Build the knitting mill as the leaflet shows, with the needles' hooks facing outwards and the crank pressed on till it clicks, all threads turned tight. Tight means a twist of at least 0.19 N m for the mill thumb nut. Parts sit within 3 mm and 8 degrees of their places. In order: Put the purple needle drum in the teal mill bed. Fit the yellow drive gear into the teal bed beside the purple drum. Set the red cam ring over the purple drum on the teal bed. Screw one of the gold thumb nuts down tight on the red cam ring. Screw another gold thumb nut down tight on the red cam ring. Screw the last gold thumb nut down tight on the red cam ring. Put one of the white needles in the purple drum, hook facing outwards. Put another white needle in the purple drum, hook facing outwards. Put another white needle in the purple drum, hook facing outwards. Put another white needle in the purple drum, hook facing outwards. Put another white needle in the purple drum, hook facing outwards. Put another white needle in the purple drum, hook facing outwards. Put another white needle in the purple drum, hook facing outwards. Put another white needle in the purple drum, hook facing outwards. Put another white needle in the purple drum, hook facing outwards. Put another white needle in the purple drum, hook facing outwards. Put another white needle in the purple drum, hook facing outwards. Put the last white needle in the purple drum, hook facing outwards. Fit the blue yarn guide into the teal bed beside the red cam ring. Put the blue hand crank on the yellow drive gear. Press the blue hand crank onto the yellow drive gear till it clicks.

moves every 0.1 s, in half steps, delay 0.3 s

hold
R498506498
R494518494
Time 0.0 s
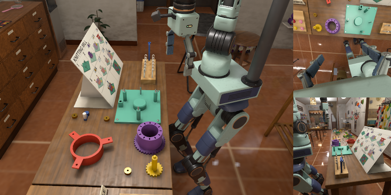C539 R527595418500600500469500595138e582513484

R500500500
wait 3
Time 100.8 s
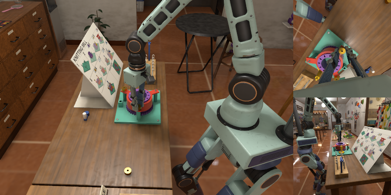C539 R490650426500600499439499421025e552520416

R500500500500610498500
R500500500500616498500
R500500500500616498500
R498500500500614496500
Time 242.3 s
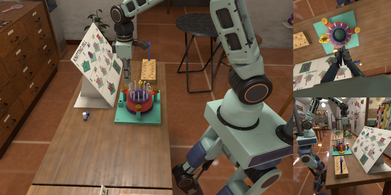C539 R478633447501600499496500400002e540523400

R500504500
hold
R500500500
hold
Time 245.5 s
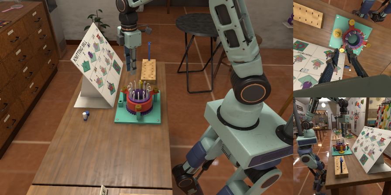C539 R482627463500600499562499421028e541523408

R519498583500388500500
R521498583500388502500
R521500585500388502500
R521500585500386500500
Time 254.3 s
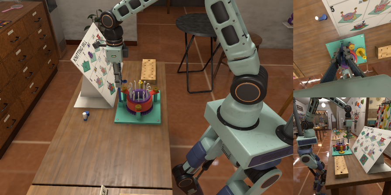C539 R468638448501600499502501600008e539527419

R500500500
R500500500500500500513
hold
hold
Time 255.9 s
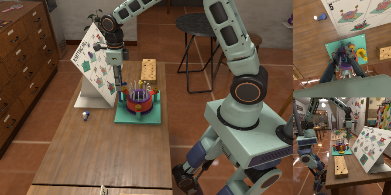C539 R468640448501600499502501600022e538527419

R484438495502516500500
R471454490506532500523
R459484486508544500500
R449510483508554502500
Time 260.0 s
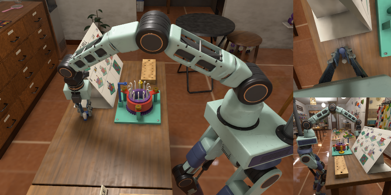C539 R429669435500598520600500503023e503560399

R512456501500488498500
R524446503498476494500e529454516
R538434506493458490500
R549428509491446488500
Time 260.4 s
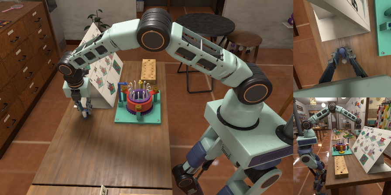C539 R430665435499598520600500505023e504558399

R551428509491444490500
R549436507491446490500
R547448511493444490500
R547458513492440492500
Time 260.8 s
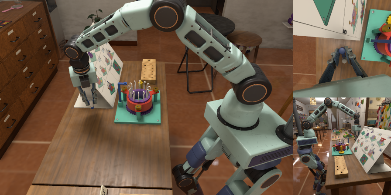C539 R438651436499599516593495538023e513545403

R557458519490430493500
R566452524490420493500
R560456525490422493500
R549464521492432494500
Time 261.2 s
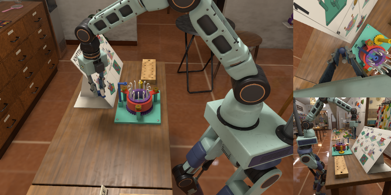C539 R449640439499599510567493574023e525535409

R545476521492438496500
R543484523492438498500
R544492527492438500500
R542496528492438500500
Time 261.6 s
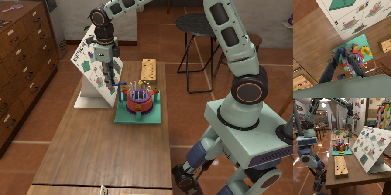C539 R461631444499600503519497598023e537527416

R544498531492432502500
R546502537492428504500
R544506537492430504500
R540510536492432504500
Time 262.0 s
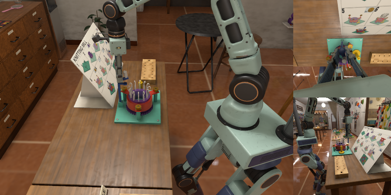C539 R470629450499600496473503596023e544524420

R545518543490426507500
R549522553489416511500
R547520553491420513500
R539520548493428512500
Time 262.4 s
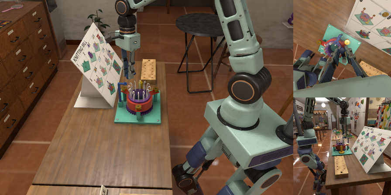C539 R480631458499599489428507569023e549524426

R528530538495444510500
R520540531496460508500
R511538515498478504500
R504528506500490502500
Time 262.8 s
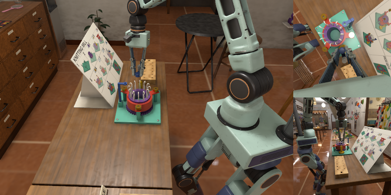C539 R489636469499598481402502519023e553526436

R502514502
R502506500
hold
hold
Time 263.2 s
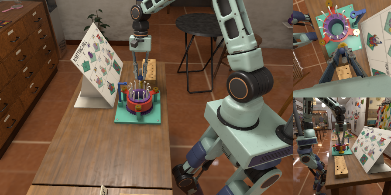C539 R491643472499598479400500504023e553530443

hold
R500506500
R500514500
R502518500
R502516500
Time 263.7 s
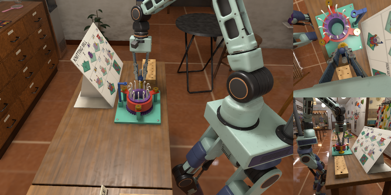C539 R491643472499598480400500504023e553530443

R500510500
hold
hold
R500502500500500500510
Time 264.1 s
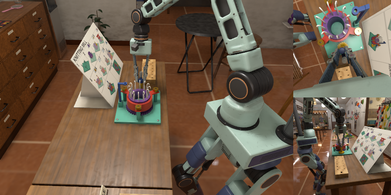C539 R492647472499598480400500504023e553531444

R500502500500500500509
hold
hold
hold
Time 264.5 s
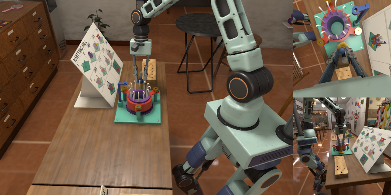C539 R492647472499598480400500504031e552531444

hold
R500494500504500500500
R500490500510500499500
R500482498520500499500
R498480494526500498500
R498482496522500499500
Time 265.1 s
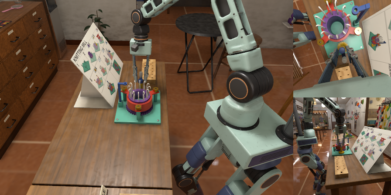C539 R492646472499598482400500504032e552531443

R500488498516500499500
hold
R500498498
hold
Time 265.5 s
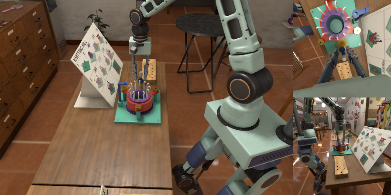C539 R491643471499600498400500504032e553525434

R500500500500500500468
R500500500
hold
hold
hold
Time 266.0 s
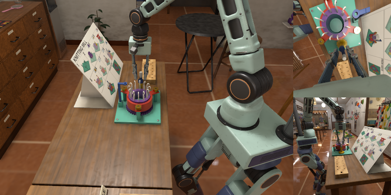C539 R491642471500600500400500504029e554524432

hold
R500504500
R500510500
R500516500
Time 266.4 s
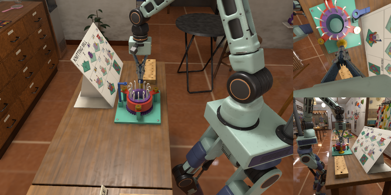C539 R491642471500600500400500504000e554524432

R500516500
R500514500
R500518500500500498500
R502522500
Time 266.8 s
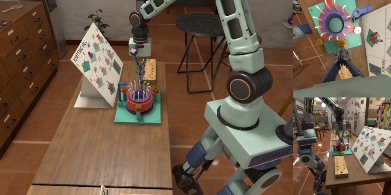C539 R491644471500600500400500504000e553525433

R502528500
R502534500
R502536500
R502538500
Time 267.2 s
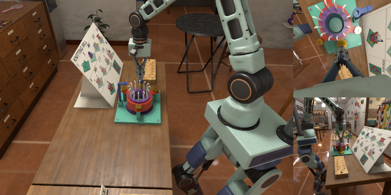C539 R491645471500600500400500504000e552525433

R502540500
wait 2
R502526500
R502514500
R502502500
R502492500500500500530
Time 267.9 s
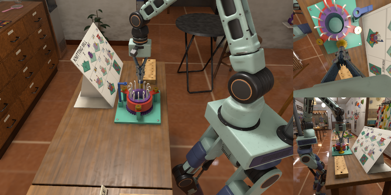C539 R491645471500600501400500504000e552525434

R502490500
R500492500
hold
hold
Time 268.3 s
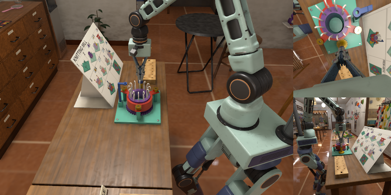C539 R491644471500600500400500504000e553525433

hold
R500502500
R500508500
R500516500
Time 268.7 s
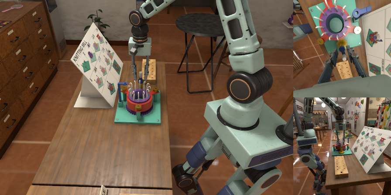C539 R491643471500600500400500504036e553525433

R500520500
R500518500
R502512500
hold
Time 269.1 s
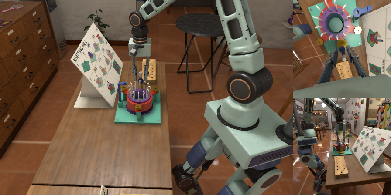C539 R491645471500600500400500504036e552525433

hold
R500500500500500500464
hold
hold
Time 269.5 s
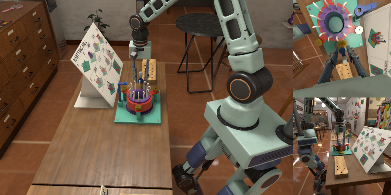C539 R492647471500600500400500504036e552526434

hold
R500500500
hold
hold
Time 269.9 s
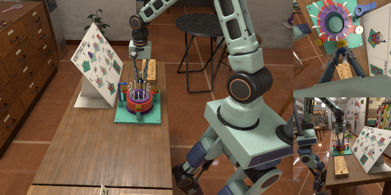C539 R491647471500600500400500504023e552526434

hold
R500492500
R500488500
R500490500
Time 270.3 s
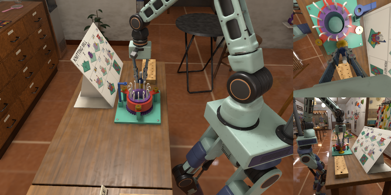C539 R491647471500600500400500504023e552526434

hold
hold
hold
hold
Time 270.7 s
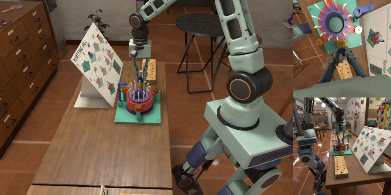C539 R491646471500600500400500504023e552525433

R500504500
R500506500
R500508500
R500508500
hold
R500502500500500500510
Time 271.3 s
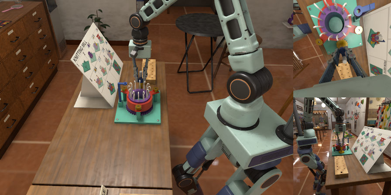C539 R491646471500600500400500504023e552526434

R500500500500500500509
hold
hold
hold
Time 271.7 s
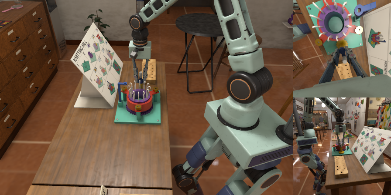C539 R491647471500600500400500504028e552526434

hold
R500490500
R500476500
R500452500
R502430500500500500540
R508410496500500500540
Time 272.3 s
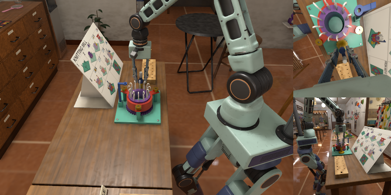C539 R491647471500600500400500504032e552526434

R513402489498500500540
R521412483498500500536
R527428480
R523454483
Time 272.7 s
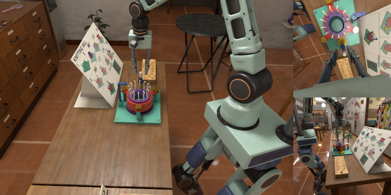C539 R492632471500600500400500504044e557521428

R513472489
R506488496
hold
hold
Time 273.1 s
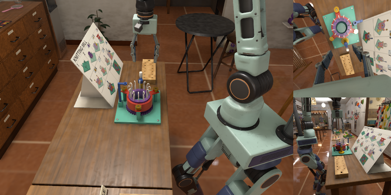C539 R497616467499600500400499504080e564517420

hold
hold
hold
hold
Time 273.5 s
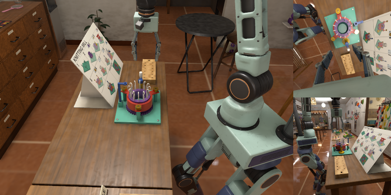C539 R498615467500600500400500504080e565516419

hold
hold
hold
hold
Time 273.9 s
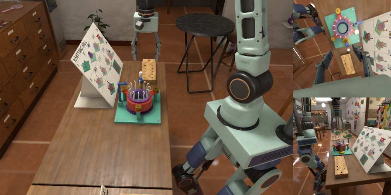C539 R498615467500600500400500504080e565516419

hold
hold
hold
hold
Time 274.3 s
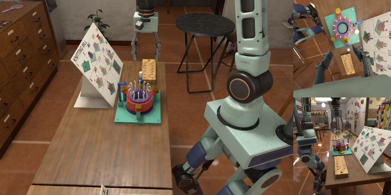C539 R498615467500600500400500504080e565516419

done
